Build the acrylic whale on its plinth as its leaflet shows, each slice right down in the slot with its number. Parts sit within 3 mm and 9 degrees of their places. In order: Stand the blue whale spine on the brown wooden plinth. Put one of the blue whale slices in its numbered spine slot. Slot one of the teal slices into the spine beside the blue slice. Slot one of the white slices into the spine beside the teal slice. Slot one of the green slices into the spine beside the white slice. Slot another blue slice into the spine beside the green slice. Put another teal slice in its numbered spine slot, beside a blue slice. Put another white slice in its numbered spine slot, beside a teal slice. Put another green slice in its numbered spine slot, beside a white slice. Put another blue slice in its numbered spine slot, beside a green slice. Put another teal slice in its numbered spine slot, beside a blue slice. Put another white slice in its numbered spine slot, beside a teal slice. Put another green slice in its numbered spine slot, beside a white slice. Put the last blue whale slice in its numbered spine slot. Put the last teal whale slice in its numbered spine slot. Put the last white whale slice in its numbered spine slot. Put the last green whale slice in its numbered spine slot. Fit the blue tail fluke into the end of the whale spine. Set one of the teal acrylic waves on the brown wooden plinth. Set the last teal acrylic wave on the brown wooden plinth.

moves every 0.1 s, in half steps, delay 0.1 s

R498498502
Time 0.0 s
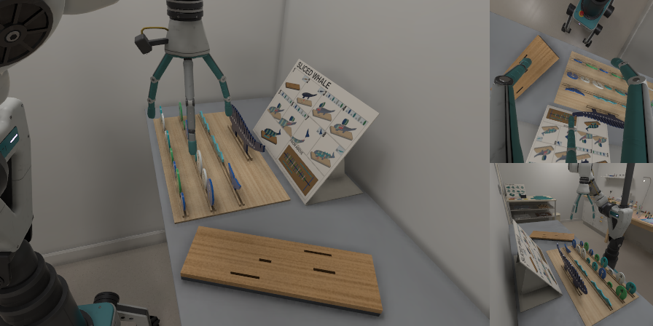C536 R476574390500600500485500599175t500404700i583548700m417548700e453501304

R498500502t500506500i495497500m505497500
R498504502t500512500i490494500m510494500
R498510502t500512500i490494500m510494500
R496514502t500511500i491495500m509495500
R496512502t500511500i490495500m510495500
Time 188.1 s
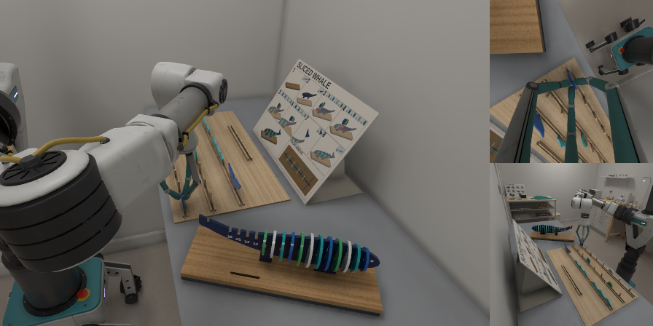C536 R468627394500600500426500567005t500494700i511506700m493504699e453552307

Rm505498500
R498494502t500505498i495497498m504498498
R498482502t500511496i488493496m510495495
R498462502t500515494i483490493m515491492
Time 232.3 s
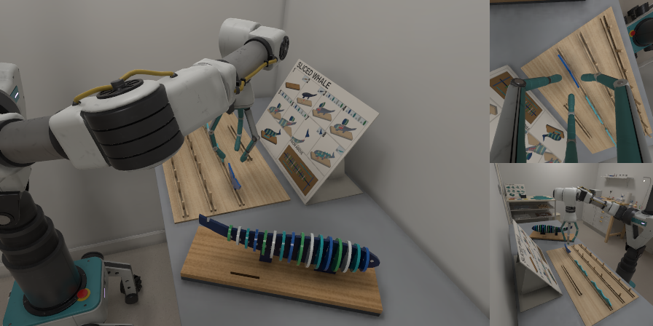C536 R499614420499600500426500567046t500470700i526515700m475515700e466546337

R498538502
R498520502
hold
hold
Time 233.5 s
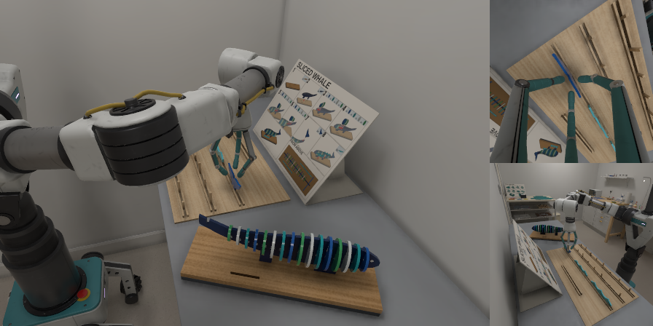C536 R499627420500600501425499567028t500479700i518510700m482510700e468551336

Rt500505500i495497500m505498500
Rt500505500i495497500m505498500
Rt500505500i495497500m504497500
Rt500505500i495497500m504497500
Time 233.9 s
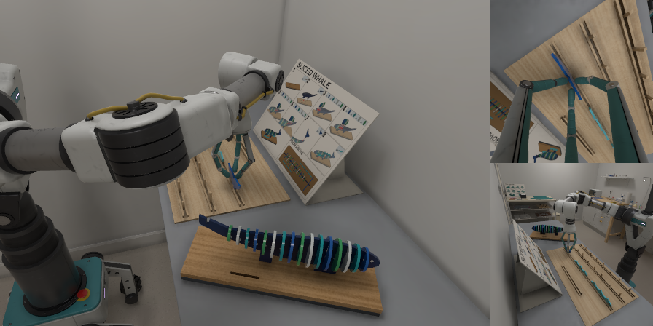C536 R499628420500600501425499567015t500486700i512506700m488507700e468551336

Rt500505500i495497500m504497500
Rt500505500i499500500m505498500
Rt500500499m505498500
Rt500499500m506497500
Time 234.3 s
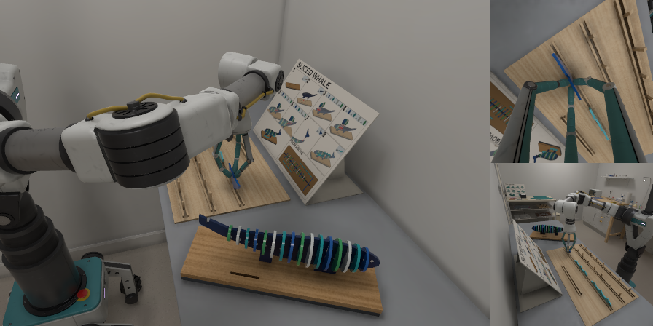C536 R499628420500600501425499567006t500491700i510506701m492504700e468551336

Rt500502499i496497498m502499499
Rt500508498i490494496m508496496
Rt500513496i484491493m513493493
R496496500t500513495i481489492m516492492
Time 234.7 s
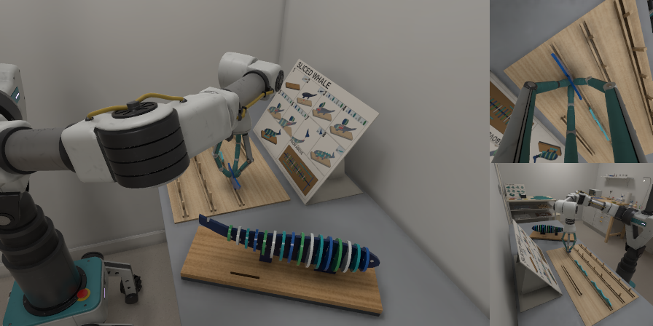C536 R499628420500600501425499567004t500492699i509505700m494502699e468551336

R496482500
R496462502t500511496
R498432502
R498404502
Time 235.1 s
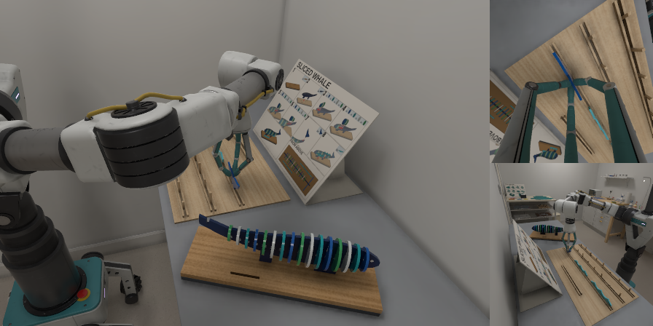C536 R499625420500600501425499567001t500494698i508505700m495502699e467550336

R496380496
R496366488
R492364472498506500500e476444490
R489370456500514502500
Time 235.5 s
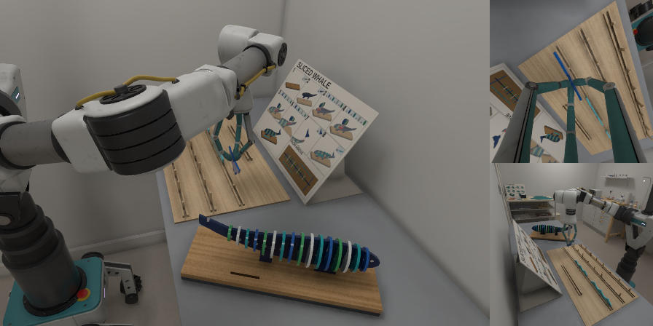C536 R499609419500600501425499567001t500494698i508505700m495501699e465543336

R485390434500522502500
R481414412500528504500
R480442390500532504500
R476466374498536506500m516493493
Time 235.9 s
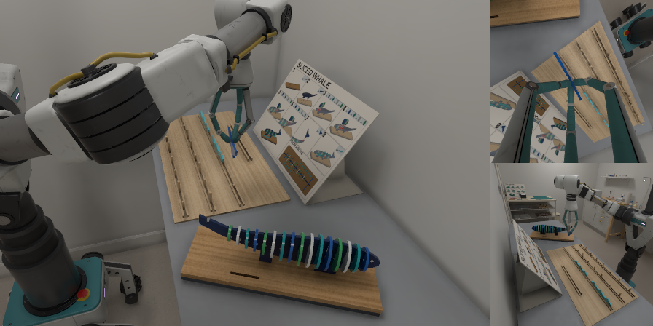C536 R497593409499600501433499574001t500494698i508505700m495501699e460538327

R474484364498538506500
R474492360498540506500
R472498358498538506500e443532391
R472502360498536506500e439534395
